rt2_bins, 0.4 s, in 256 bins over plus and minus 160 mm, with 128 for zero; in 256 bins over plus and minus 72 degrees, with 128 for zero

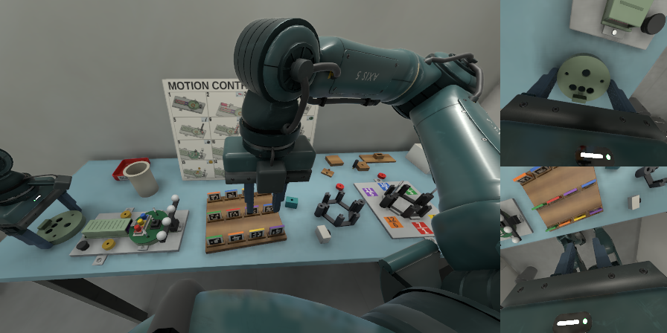R 274 -107 177, 0 0 -100, -28 -96 0, 33. L 490 354 17, 0 0 -100, -96 27 0, 89. Base. Head -19 40. Camera 110 -27 413, 72 -25 -64, -32 -95 0

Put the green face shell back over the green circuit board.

0 128 128 128 128 128 128 178 128 128 135 128 128 128 57 128 128 128 128 128
